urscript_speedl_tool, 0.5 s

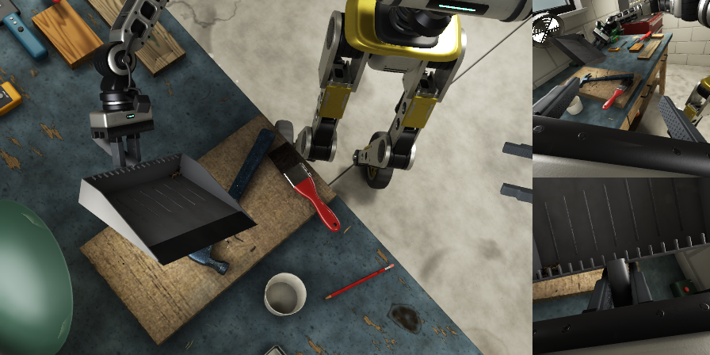R -103 1151 430, 15 52 -84, -69 -56 -47, 22. L 585 1018 423, -93 22 28, 35 40 85, 110. Camera 1330, 13 93 35, 99 -14 0

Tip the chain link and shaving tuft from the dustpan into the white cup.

speedl(in_tool([0.137, 0.046, 0.141, 0.20, -0.45, -0.45]), a=5) # right
rq_move(255) # right
speedl(in_tool([0.000, 0.000, 0.000, 0.00, 0.00, 0.00]), a=5) # left
rq_move(0) # left
